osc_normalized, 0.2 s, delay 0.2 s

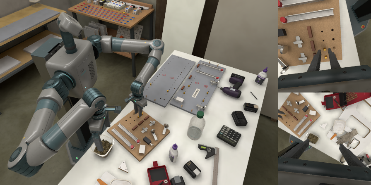R 425 -399 1165, 0 0 -100, 18 -98 0, 122. L 458 3 866, 0 0 -100, -89 45 0, 28. Base. Camera 750 -828 1971, -23 67 -71, 95 30 -2

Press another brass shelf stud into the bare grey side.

[0.000, 0.000, 0.000, 0.000, 0.000, 0.000, -0.90, 0.000, 0.001, -0.055, 0.000, 0.000, 0.000, 0.56, 0.000, 0.000, 0.000]
